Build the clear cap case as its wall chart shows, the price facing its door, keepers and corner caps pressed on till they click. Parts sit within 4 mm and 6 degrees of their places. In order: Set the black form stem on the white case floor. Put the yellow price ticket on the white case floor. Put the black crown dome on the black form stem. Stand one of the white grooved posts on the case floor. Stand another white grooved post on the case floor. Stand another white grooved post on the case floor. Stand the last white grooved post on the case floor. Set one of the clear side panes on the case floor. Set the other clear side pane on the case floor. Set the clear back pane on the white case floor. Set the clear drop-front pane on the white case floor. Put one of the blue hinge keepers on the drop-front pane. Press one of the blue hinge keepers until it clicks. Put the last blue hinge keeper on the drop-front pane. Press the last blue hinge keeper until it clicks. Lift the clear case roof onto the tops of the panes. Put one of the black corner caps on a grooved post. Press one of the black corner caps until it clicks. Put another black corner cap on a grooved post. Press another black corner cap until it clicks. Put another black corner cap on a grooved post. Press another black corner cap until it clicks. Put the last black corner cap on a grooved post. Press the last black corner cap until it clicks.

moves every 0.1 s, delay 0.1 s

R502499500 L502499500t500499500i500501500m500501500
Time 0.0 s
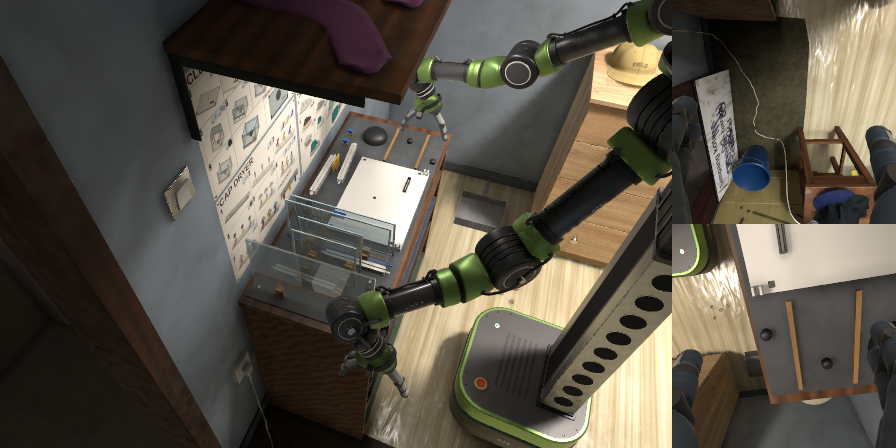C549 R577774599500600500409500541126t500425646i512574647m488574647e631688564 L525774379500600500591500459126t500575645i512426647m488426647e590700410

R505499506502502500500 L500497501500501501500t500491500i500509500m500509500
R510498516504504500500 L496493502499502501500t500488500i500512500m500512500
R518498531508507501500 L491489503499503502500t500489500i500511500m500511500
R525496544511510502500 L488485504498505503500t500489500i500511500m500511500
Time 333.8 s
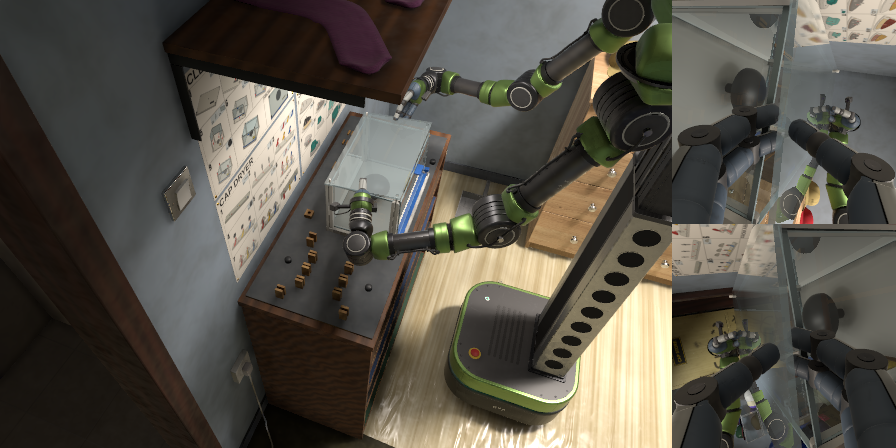C549 R554761600443541429523591534005t500487645i512512648m488508646e652728591 L522761516506541591505409541005t500513645i512489647m488492645e600727458

Rt500494500i500506499m500509501 Li500497500m500494501
Rt500496500i500505499m500510501 Li500498500m500493501
Rt500498500i500503500m500511502 Lt500500499m500493501
Rm500512502 Lt500499500m500492502
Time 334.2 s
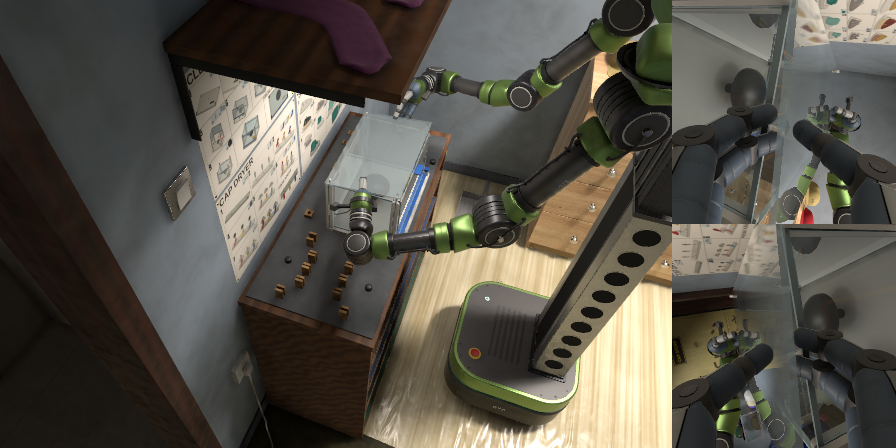C549 R553761600443541429523591534013t500482645i512516646m488510644e652728591 L522761516506541591505409541010t500516645i512486646m488491644e600727458

Rm500512503 Lm500491502
R502501501m500513503 L501499497
R503500502m500514504 L500499496m500490503
R503500504m500515504 L499499495m500490503
R504501505 L499500494m500490503
R504502506m500516504 L498500493m500489503
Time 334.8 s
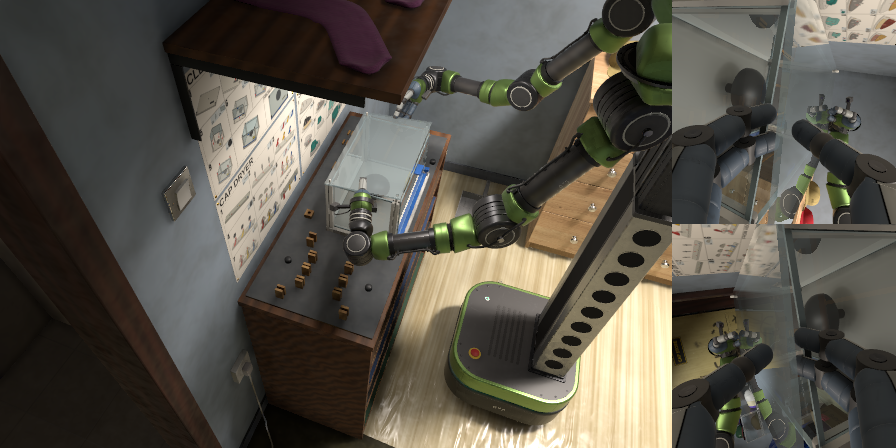C549 R554761600443541429523591534014t500482645i512516647m488512645e652728592 L522761516506541591505409541010t500515645i512486646m488490644e600727458

R504503506m500516505 L498499493
R505503507m500517505 L499500493t500501500i500499500m500502500
R506504509m500519505 L499501492m500504499
R510503511m500516504 L501501488t500502500
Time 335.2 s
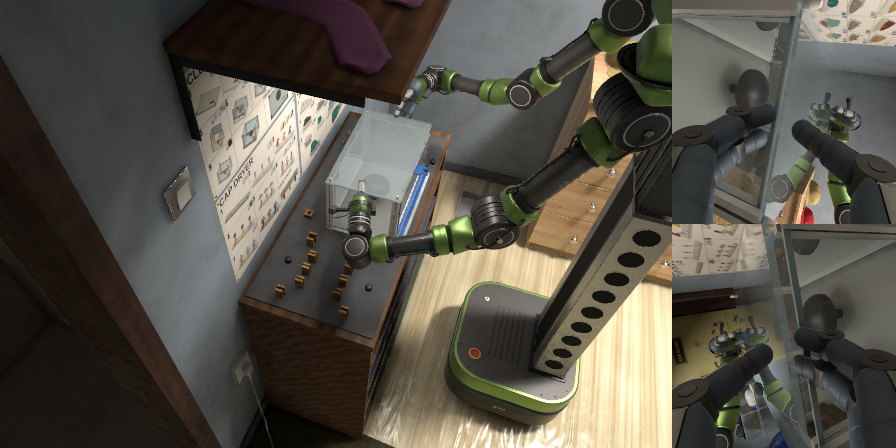C549 R554761602443541429523591534015t500482645i512516647m488514646e651727593 L521761513506541591505409541015t500515645i512486647m488480647e599727457

R514499513i500499500m500497499 L503500483i500499500m500503499
R520497515m500489498 L505498476
R524495515m500488497 L506496472m500501500
R523495515 L506495473
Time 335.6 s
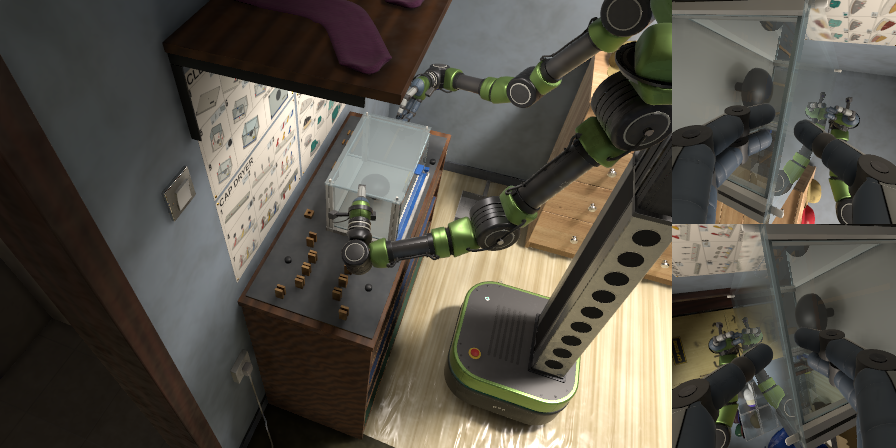C549 R558762607443541429523591534021t500482645i512516647m488524649e653727594 L521762508506541591505409541015t500517645i512484647m488484646e599727455

R519496513 L505496477
R512498508 L503497486
R506499504
hold
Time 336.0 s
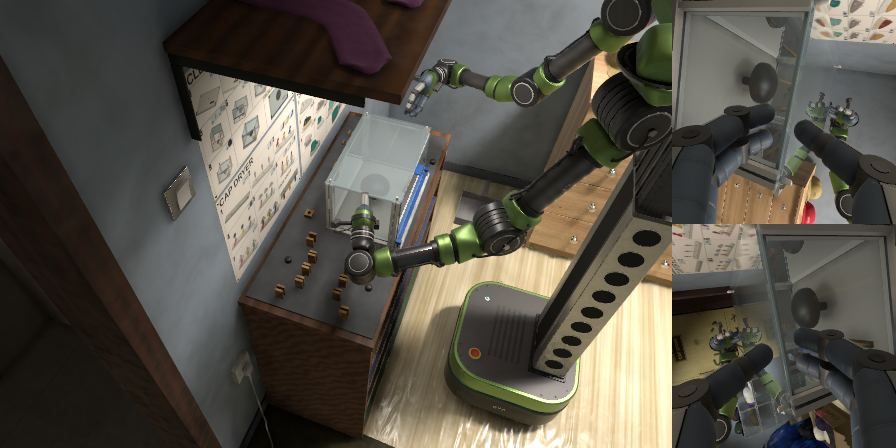C549 R565760611443541429523591534017t500482645i512516647m488517647e656728595 L522761500506541591505409541015t500517645i512484647m488484646e600727452

hold
hold
R503508505505503493500t500495500i500505500m500505500
R504519512510506486500t500492500i500508500m500507500
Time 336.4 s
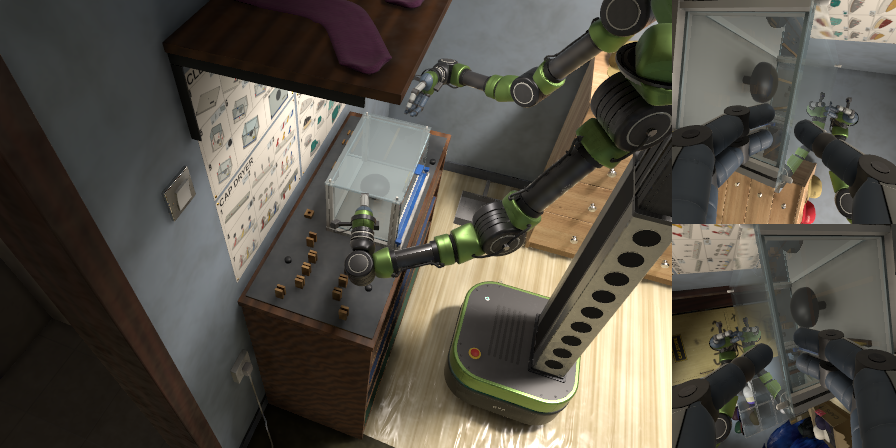C549 R565761612443541429523591534017t500482645i512516647m488517647e656728595 L522761500506541591505409541015t500517645i512484647m488484646e600727452

R505530519516509478500t500493500m500507500
R506537524519511473500
R506541526521513470500
R507543527522514469500
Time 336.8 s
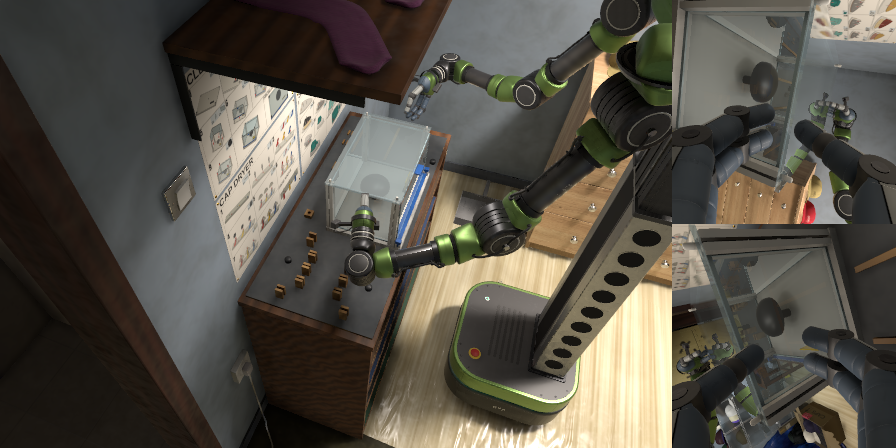C549 R566770617449562441544578544031t500475645i512523647m488523647e658729594 L522761500506541591505409541015t500517645i512484647m488484646e600727452

R508542526523515469500
R508542526524515469500
R508541524524515470500
R508540523524515471500
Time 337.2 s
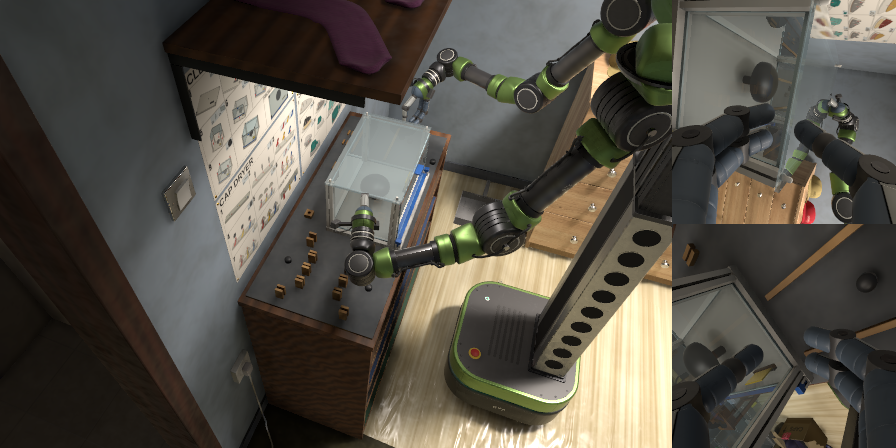C549 R569785627469589468574544550032t500475645i512524647m488524647e658730591 L522761500506541591505409541015t500517645i512484647m488484646e600727452

R508535520522513475500
R507527516518511480500
R505516510512507488500
R503507505
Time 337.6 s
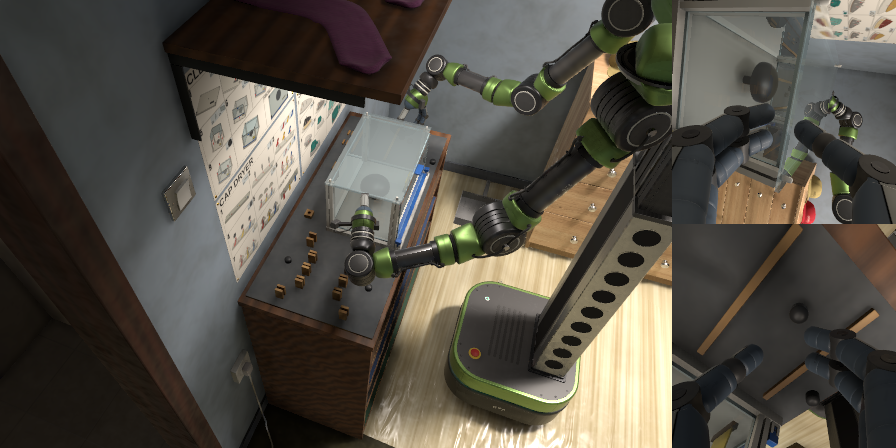C549 R572798635495600495590507544032t500475645i512524647m488524647e655730589 L522761500506541591505409541015t500517645i512484647m488484646e600727452

hold
hold
R501499499500500500500
hold
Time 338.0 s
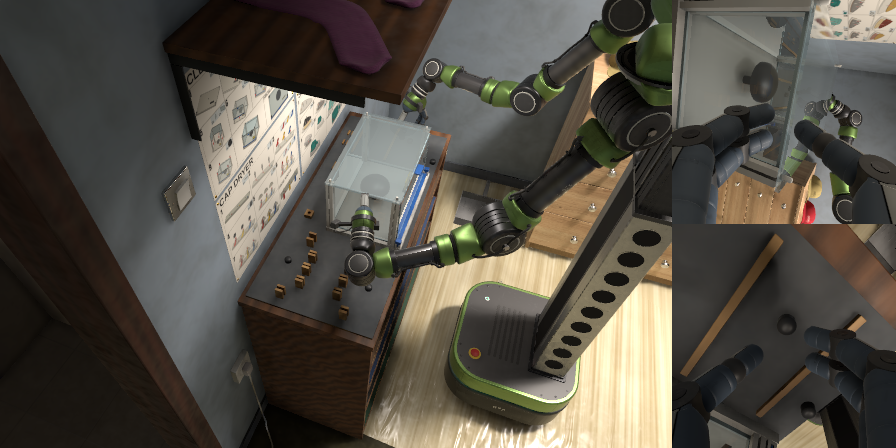C549 R572800636500600500591500541032t500475645i512524647m488524647e654730588 L522761500506541591505409541015t500517645i512484647m488484646e600727452

R501505500
R501516501
R501524501
R501527501
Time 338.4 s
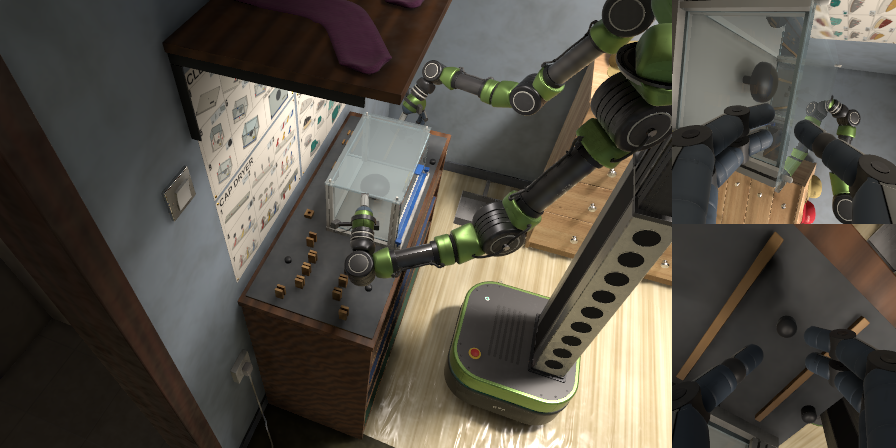C549 R572803636500600500591500541032t500475645i512524647m488524647e653730588 L522761500506541591505409541015t500517645i512484647m488484646e600727452

R501526500
R501524500
R501518500
hold
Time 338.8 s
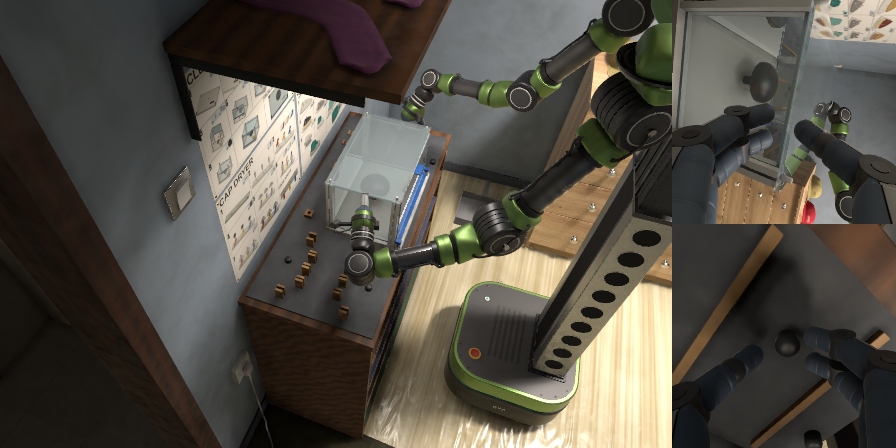C549 R572812636500600500591500541032t500475645i512524647m488524647e651728591 L522761500506541591505409541015t500517645i512484647m488484646e600727452

hold
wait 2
Rt500505500i500495500m500495500
hold
Rt500505500i500495500m500495500
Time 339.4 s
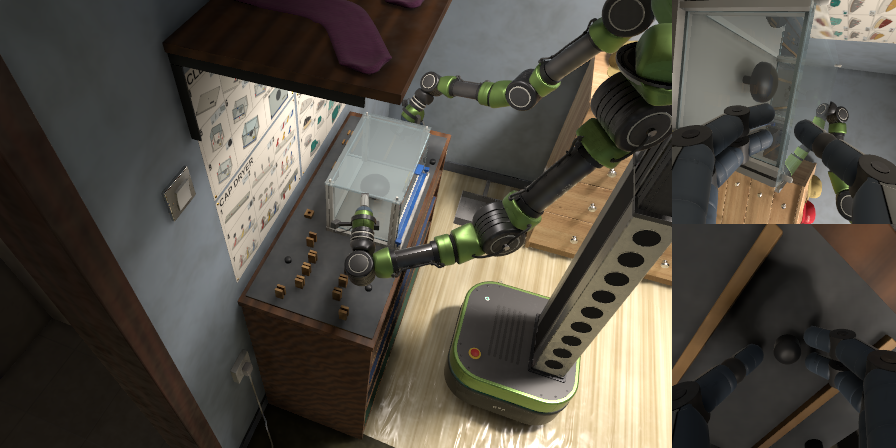C549 R572814636500600500591500541031t500475645i512523647m488523647e650727591 L522761500506541591505409541015t500517645i512484647m488484646e600727452

Rt500505500i500495500m500495500
Rt500505500i500495500m500495500
Rt500505500i500495500m500495500
Rt500505500i500494500m500495500
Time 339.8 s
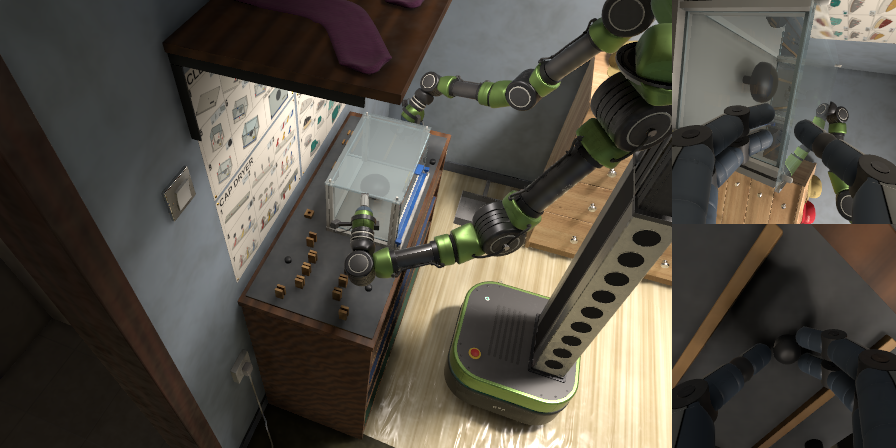C549 R572814636500600500591500541018t500482646i512517647m488517647e650727591 L522761500506541591505409541015t500517645i512484647m488484646e600727452

Rt500500499i500494500m500499500
Rt500502499i500498499m500498499
Rt500506498i500496498m500495498
Rt500508498
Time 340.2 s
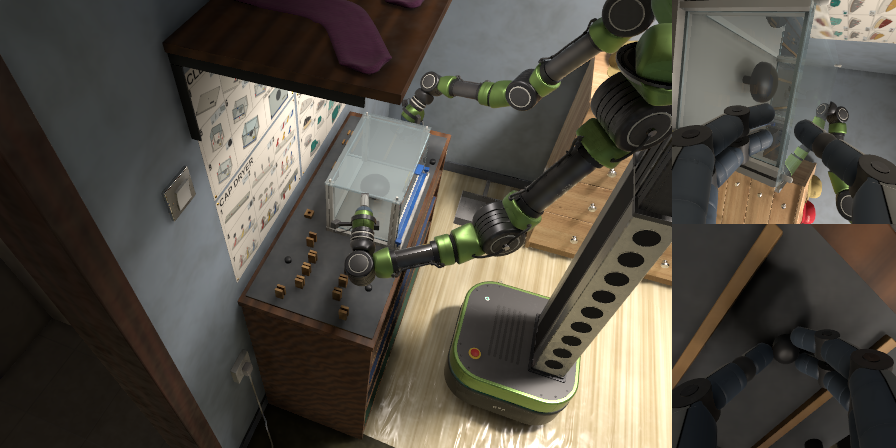C549 R572814636500600500591500541015t500483646i512514647m488516647e650727591 L522761500506541591505409541015t500517645i512484647m488484646e600727452

hold
Ri500496498m500495498
hold
hold
R501489500
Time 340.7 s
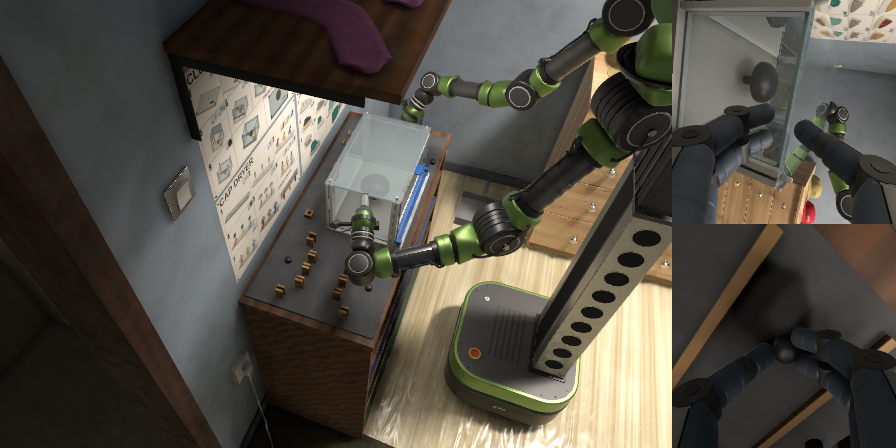C549 R572814636500600500591500541013t500484645i512514646m488515647e650727591 L522761500506541591505409541015t500517645i512484647m488484646e600727452

R500476499
R493459496t500507497i500495498m500494498
R485447491
R473439486
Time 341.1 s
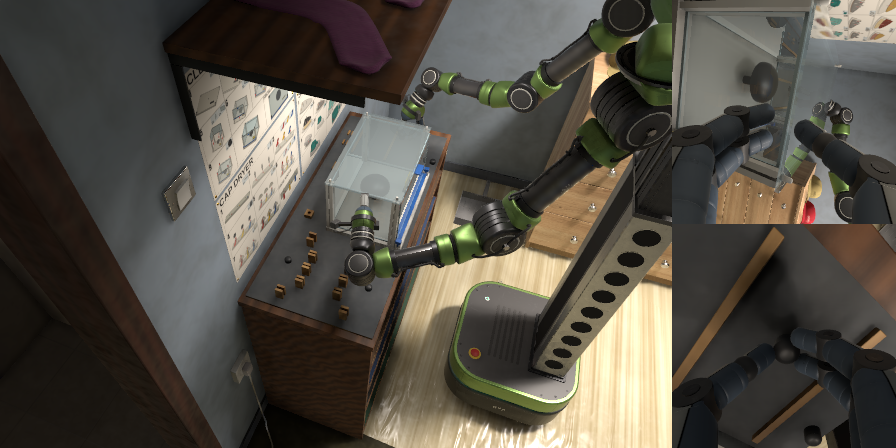C549 R572808636500600500591500541013t500484645i512514646m488515646e652729590 L522761500506541591505409541015t500517645i512484647m488484646e600727452

R463436481t500508497i500494498m500493498
R457435478499499499500
R455435476
R456435475
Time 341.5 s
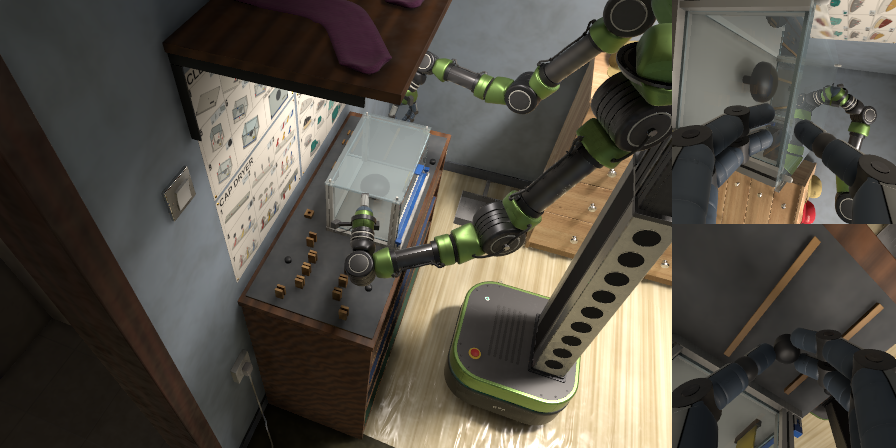C549 R561787631500600500591500541012t500485645i512514646m488515647e648727588 L522761500506541591505409541015t500517645i512484647m488484646e600727452

R456434474500500500500
R456435473
R456436471
R456443466500501501500
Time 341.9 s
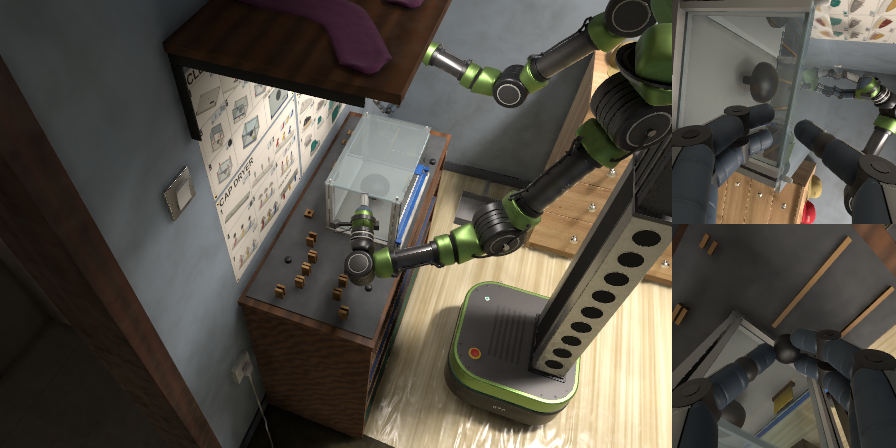C549 R545765622501600500591499542012t500485645i512514646m488515647e637721588 L522761500506541591505409541015t500517645i512484647m488484646e600727452

R458452463
R467472468
R477490477
R489500487 L502499500
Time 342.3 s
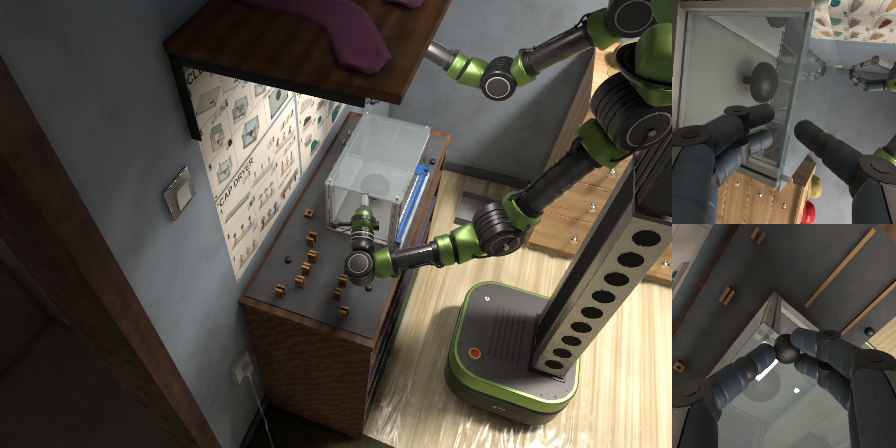C549 R531749610500600500591500541012t500485645i512514646m488515647e625713586 L522761500506541591505409541015t500517645i512484647m488484646e601727452

hold
hold
R501500500
hold
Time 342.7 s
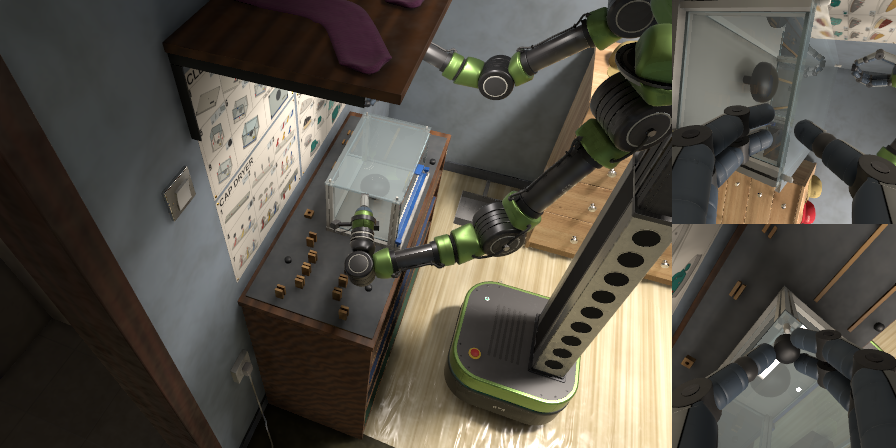C549 R528749607500600500591500541012t500485645i512514646m488515647e623712584 L522761500506541591505409541015t500517645i512484647m488484646e601727452

hold
R501508501
R502516501
R502520501
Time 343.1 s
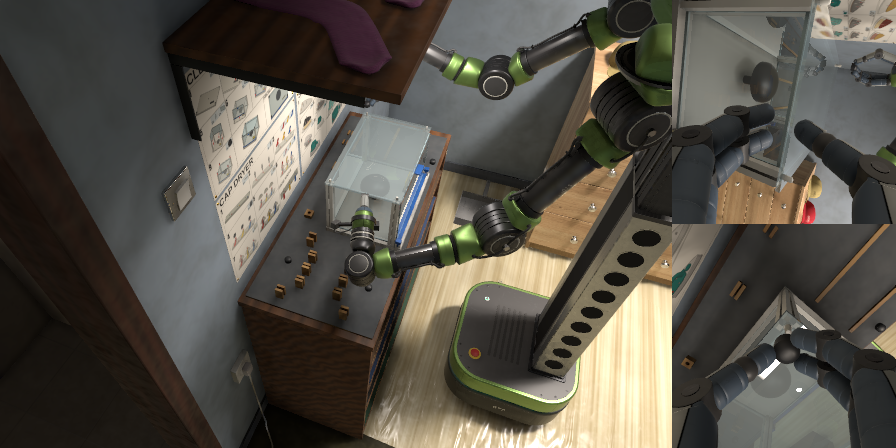C549 R527750607500600500591500541012t500485645i512514646m488515647e623712585 L522761500506541591505409541015t500517645i512484647m488484646e601727452

R502517501
hold
R502504500
hold
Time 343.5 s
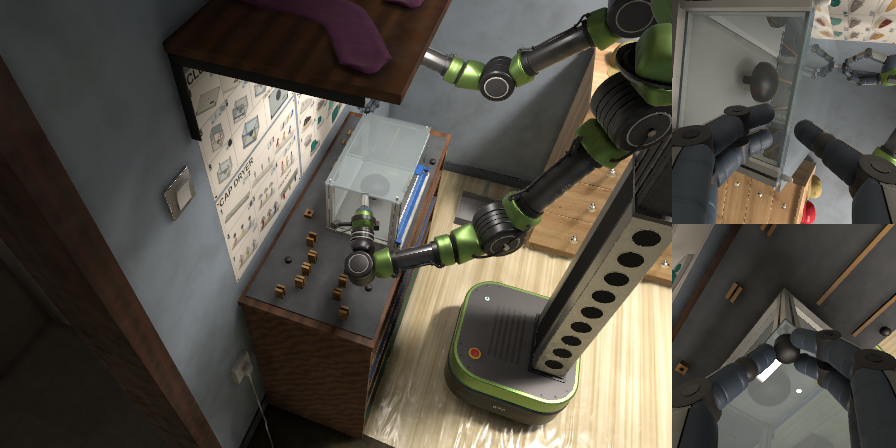C549 R528756607500600500591500541012t500485645i512514646m488515647e624713584 L522761500506541591505409541015t500517645i512484647m488484646e601727452

hold
hold
R501500500
R501502501
R501504501
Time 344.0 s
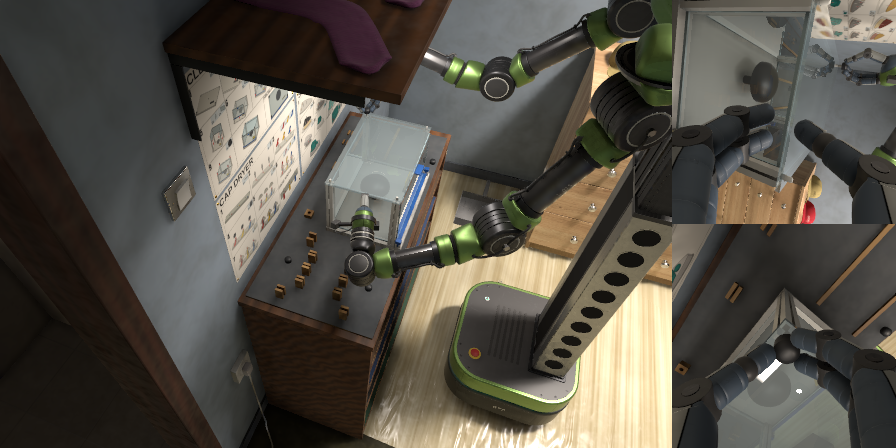C549 R528756607500600500591500541012t500485645i512514646m488515647e624713584 L522761500506541591505409541015t500517645i512484647m488484646e601727452

R501505501
R502506500
R502506500
R502505500
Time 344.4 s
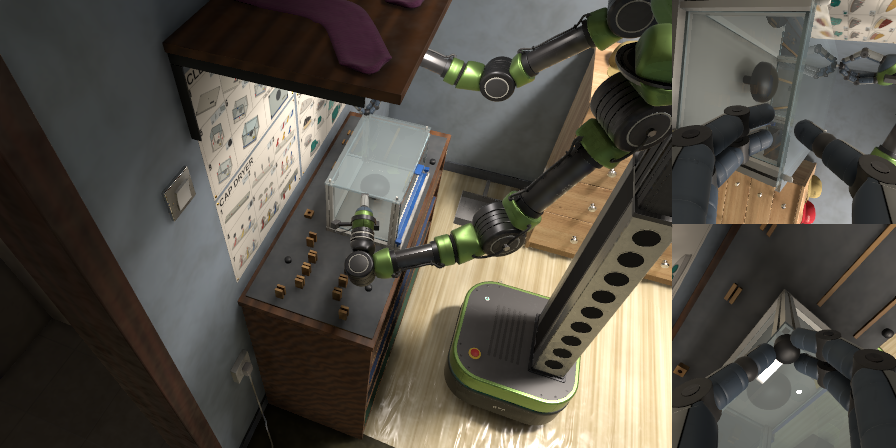C549 R528758608500600500591500541012t500485645i512514646m488515647e624713584 L522761500506541591505409541015t500517645i512484647m488484646e601727452

hold
R501499500
hold
R501499500
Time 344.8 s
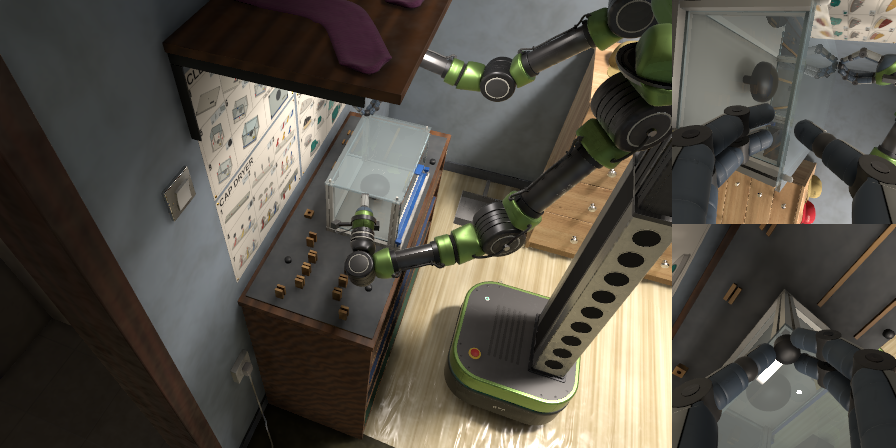C549 R528759608500600500591500541012t500485645i512514646m488515647e625713584 L523761500506541591505409541015t500517645i512484647m488484646e601727452

hold
hold
hold
Rt500507498i500495499
Rt500503499i500498499m500497499
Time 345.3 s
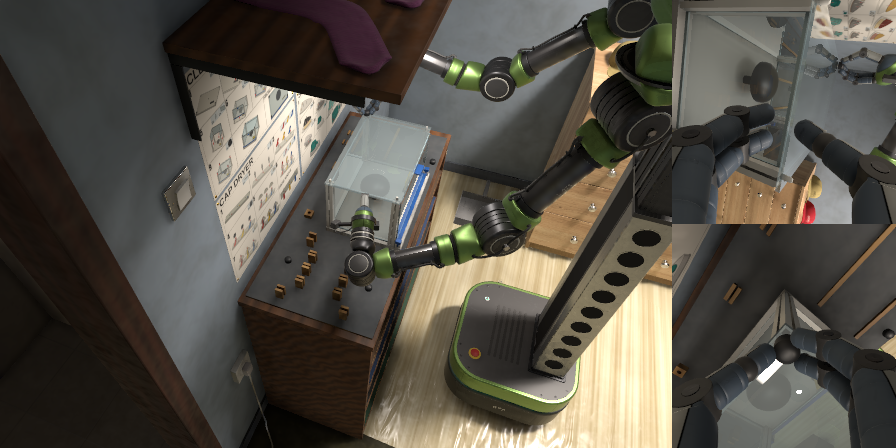C549 R528758608500600500591500541012t500485645i512514646m488515647e625713584 L522761500506541591505409541015t500517645i512484647m488484646e601727452

Rt500499500i500501500m500501500
Rt500498500i500502500m500502500
Rt500497500i500503500m500503500
Rt500496500i500504500m500504500
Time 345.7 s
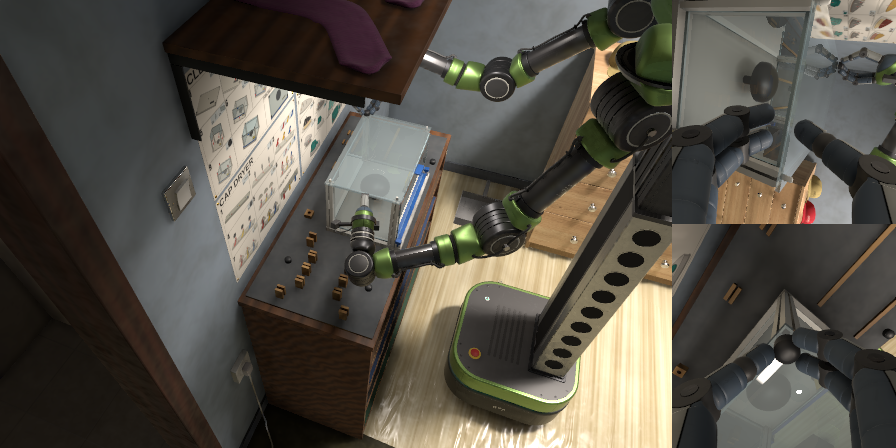C549 R528759608500600500591500541016t500483645i512516647m488517647e625713584 L522761500506541591505409541015t500517645i512484647m488484646e601727452

Rt500493500i500507500m500507500
Rm500505500
hold
hold
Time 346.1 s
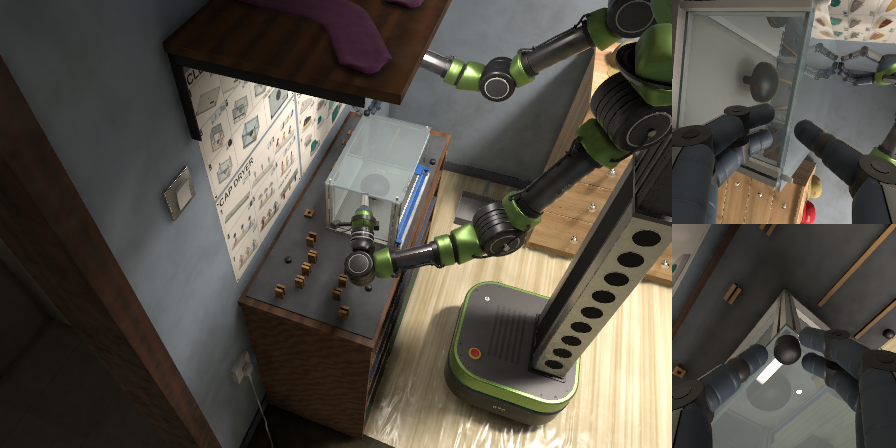C549 R528759608500600500591500541027t500477645i512521647m488522647e625713584 L522761500506541591505409541015t500517645i512484647m488484646e601727452

hold
R502493500
R502484500
R509482503
R517486506
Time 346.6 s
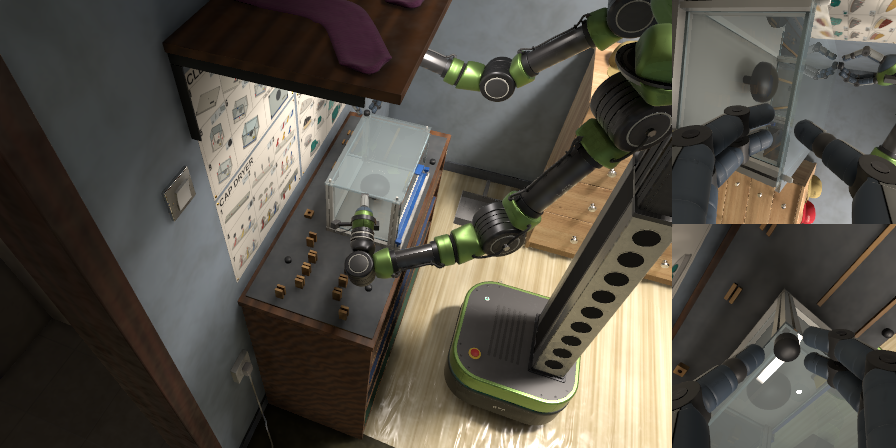C549 R528757607500600500591500541030t500476645i512523647m488523647e625713584 L522761500506541591505409541015t500517645i512484647m488484646e601727452

R521496508
R519503507
R513507506
R507509503
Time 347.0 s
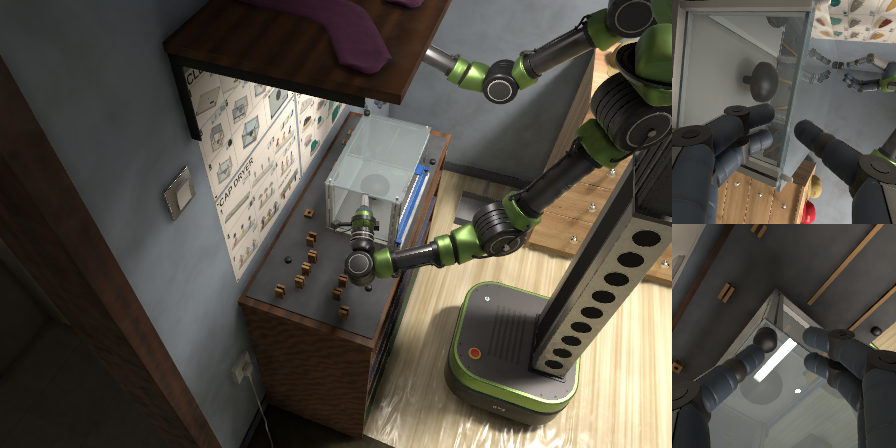C549 R533754610500600500591500541030t500476645i512523647m488523647e628716585 L523761500506541591505409541015t500517645i512484647m488484646e601727452

R503509501
R502511500
R502511500t500499501
hold
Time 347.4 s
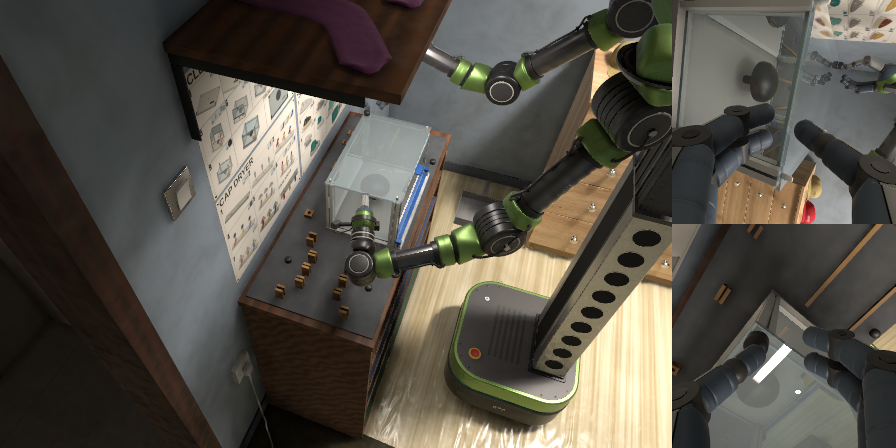C549 R534756610498600500591501541028t500478644i512523647m488523647e629717585 L523761500506541591505409541015t500517645i512484647m488484646e600727452

R503506501
R503501501t500497502
R503496501
R502492500t500497502
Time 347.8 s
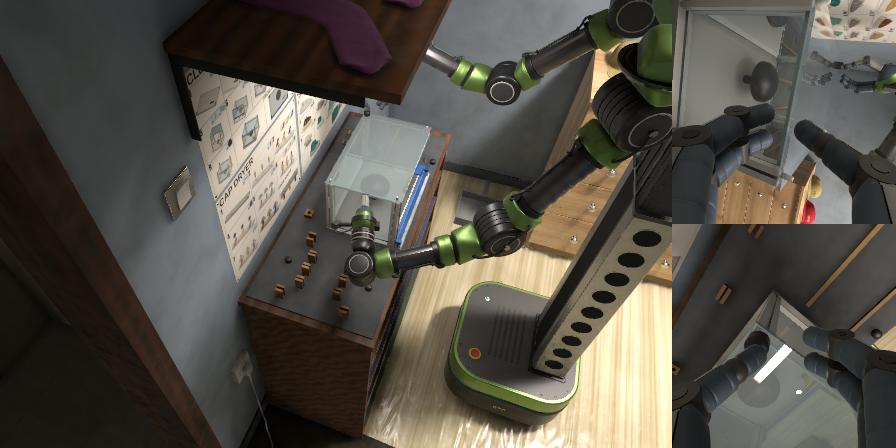C549 R534756610498600500591501541029t500477645i512523647m488523647e629717585 L523761500506541591505409541015t500517645i512484647m488484646e600727452

R502492500
R501493499
Rt500501499
hold
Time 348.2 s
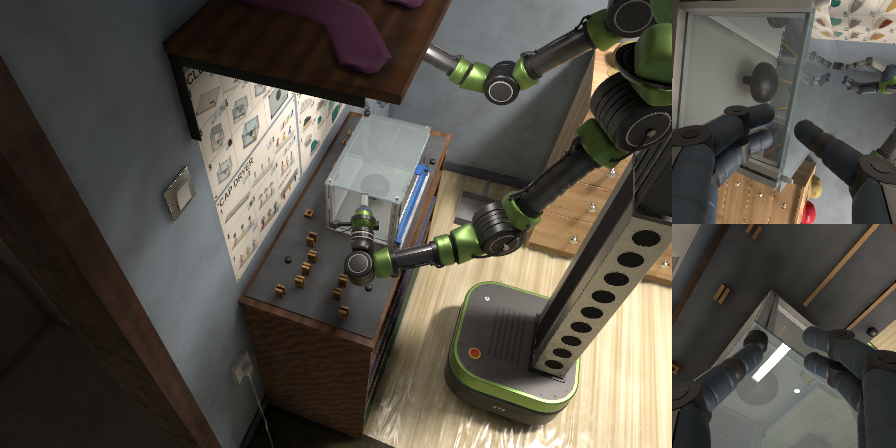C549 R534754610500600500591500541032t500474647i512523647m488523647e629717585 L522761500506541591505409541015t500517645i512484647m488484646e601728452

hold
R501499500t500501500
R505499502500499500500t500499500i500501500m500501500
R516498506500497500500
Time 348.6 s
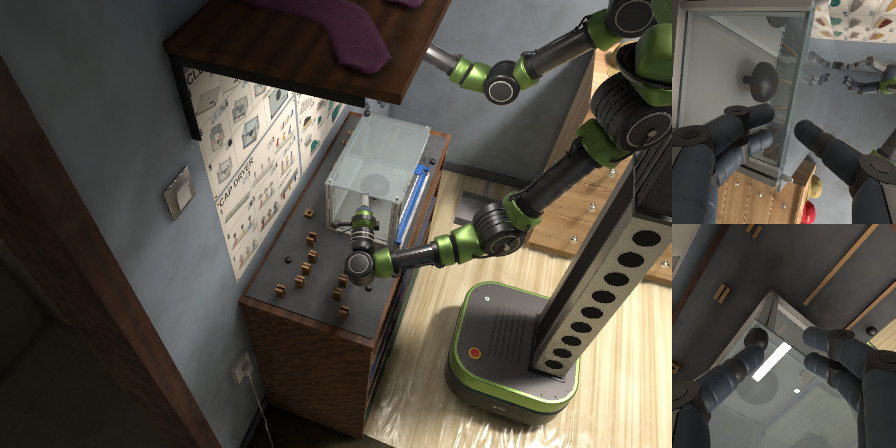C549 R534754610500600500591500541030t500476646i512523647m488523647e629716585 L522761500506541591505409541015t500517645i512484647m488484646e601727452

R530501512499495501500t500499500
R546510517498492501500
R558524519498489501500
R563538517498488501500
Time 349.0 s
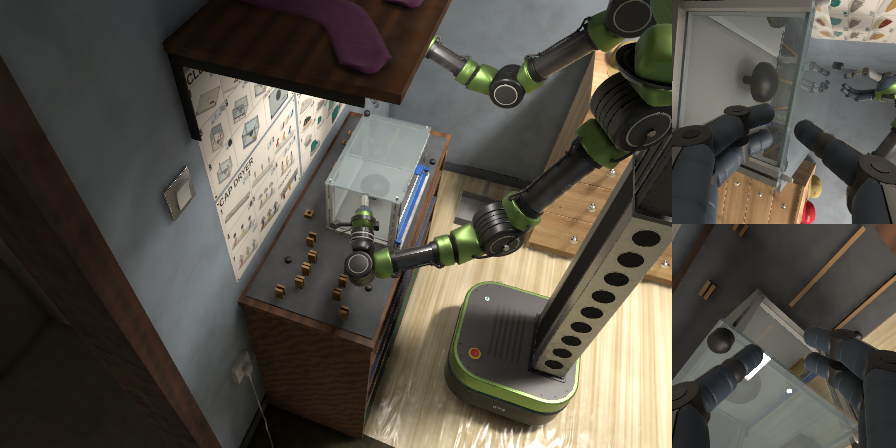C549 R544755614499600499588501547032t500475646i512524647m488524647e634720586 L522761500506541591505409541015t500517645i512484647m488484646e601727452

R563548512498487501500
R561553505498486500500
R559556497499485499500
R556557488501484499500
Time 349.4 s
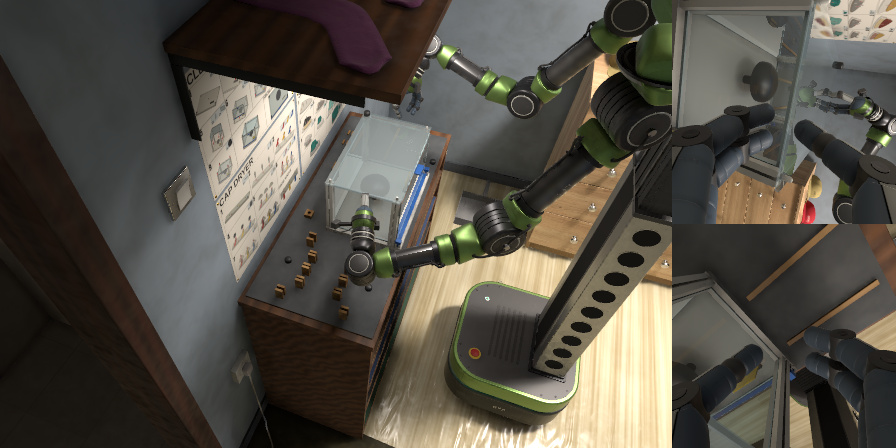C549 R568773618499600497579503562032t500475646i512524647m488524647e653731583 L523761500506541591505409541015t500517645i512484647m488484646e601727452

R554558482502483499500
R551555477502483499500
R546550475502484499500
R536540477502487499500
